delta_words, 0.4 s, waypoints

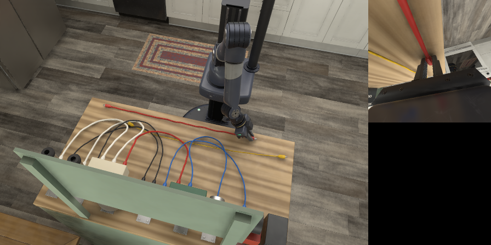R 318 1269 731, 54 83 -15, 27 0 96, 16. Base. Camera 1288, -1 84 54, 100 1 0

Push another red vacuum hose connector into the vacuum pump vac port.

R left 11 up 65 near 25 cw 13 close 16
